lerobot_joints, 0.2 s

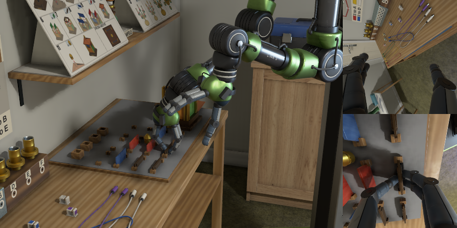R joints -37 18 52 -38 -55 -104, 505 41 29, -5 2 -100, -94 35 5, 4, tips 0 -10 145, 12 11 147, -12 11 147. L joints 29 -7 121 1 -109 -5, 461 420 272, 65 29 -71, -65 -29 -71, 126, tips 0 75 145, 12 -74 147, -12 -74 147. Torso joints 749. Base. Camera 544 1641 790, -3 -93 -37, -100 3 0
{"right_j1.pos": -37.3, "right_j2.pos": 18.3, "right_j3.pos": 52.1, "right_j4.pos": -38.3, "right_j5.pos": -55.0, "right_j6.pos": -104.0, "right_grip.pos": 3, "right_thumb_x.pos": 0.0, "right_thumb_y.pos": -10.2, "right_thumb_z.pos": 145.1, "right_index_x.pos": 11.5, "right_index_y.pos": 11.2, "right_index_z.pos": 146.5, "right_middle_x.pos": -11.5, "right_middle_y.pos": 11.4, "right_middle_z.pos": 146.5, "left_j1.pos": 28.8, "left_j2.pos": -6.8, "left_j3.pos": 121.2, "left_j4.pos": 0.6, "left_j5.pos": -109.4, "left_j6.pos": -4.6, "left_grip.pos": 100, "left_thumb_x.pos": 0.0, "left_thumb_y.pos": 75.2, "left_thumb_z.pos": 145.4, "left_index_x.pos": 11.5, "left_index_y.pos": -74.1, "left_index_z.pos": 146.5, "left_middle_x.pos": -11.5, "left_middle_y.pos": -74.1, "left_middle_z.pos": 146.5, "t1.pos": 749.2, "forward.pos": 0.0, "left.pos": 0.0, "turn_left.pos": 0.0}

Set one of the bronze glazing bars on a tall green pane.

{"right_j1.pos": -37.3, "right_j2.pos": 18.3, "right_j3.pos": 52.0, "right_j4.pos": -38.2, "right_j5.pos": -55.0, "right_j6.pos": -104.1, "right_grip.pos": 0, "right_thumb_x.pos": 0.0, "right_thumb_y.pos": -1.9, "right_thumb_z.pos": 141.5, "right_index_x.pos": 11.5, "right_index_y.pos": 3.3, "right_index_z.pos": 143.3, "right_middle_x.pos": -11.5, "right_middle_y.pos": 4.6, "right_middle_z.pos": 144.4, "left_j1.pos": 28.8, "left_j2.pos": -6.8, "left_j3.pos": 121.1, "left_j4.pos": 0.6, "left_j5.pos": -109.4, "left_j6.pos": -4.6, "left_grip.pos": 100, "left_thumb_x.pos": 0.0, "left_thumb_y.pos": 75.2, "left_thumb_z.pos": 145.4, "left_index_x.pos": 11.5, "left_index_y.pos": -74.1, "left_index_z.pos": 146.5, "left_middle_x.pos": -11.5, "left_middle_y.pos": -74.1, "left_middle_z.pos": 146.5, "t1.pos": 749.1, "forward.pos": 0.0, "left.pos": -0.1, "turn_left.pos": 0.0}
